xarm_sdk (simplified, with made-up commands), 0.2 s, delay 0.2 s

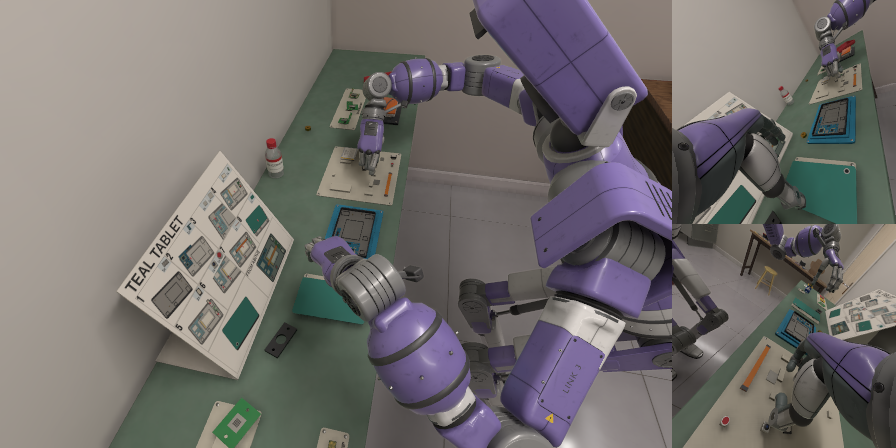R 488 -255 31, -3 5 -100, 1 100 5, 22, tips 17 21 106, 16 73 108, 7 43 75, -10 40 66. L 496 196 123, 15 -20 -97, -62 74 -25, 83, tips 15 2 125, 21 -95 126, 4 -96 125, -12 -96 122. Base. Camera 385 618 714, 17 -67 -72, -97 -22 -2
right.set_servo_cartesian([488.4, -255.2, 30.9, 177.3, -1.9, 179.5])
right.set_gripper_position(199)
right.move_thumb(16.9, 20.8, 106.1)
right.move_index(16.5, 73.1, 107.7)
right.move_middle(6.6, 43.4, 74.7)
right.move_ring(-9.8, 40.0, 66.1)
left.set_servo_cartesian([496.4, 195.5, 123.2, -165.4, -0.6, -140.5])
left.set_gripper_position(734)
left.move_thumb(15.0, 2.4, 124.6)
left.move_index(21.0, -95.5, 125.5)
left.move_middle(4.1, -95.5, 125.3)
left.move_ring(-12.4, -96.4, 121.5)
base.move(0.0, 0.0, 0.0)

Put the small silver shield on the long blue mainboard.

right.set_servo_cartesian([479.0, -338.5, 22.2, 178.0, -0.6, 180.0])
right.set_gripper_position(198)
right.move_thumb(16.8, 21.3, 106.2)
right.move_index(16.3, 73.3, 107.7)
right.move_middle(6.6, 43.4, 74.1)
right.move_ring(-9.8, 40.0, 65.6)
left.set_servo_cartesian([496.6, 195.7, 123.4, -165.4, -0.6, -140.5])
left.set_gripper_position(735)
left.move_thumb(15.3, 1.8, 124.5)
left.move_middle(4.1, -95.7, 125.3)
left.move_ring(-12.5, -96.7, 121.6)
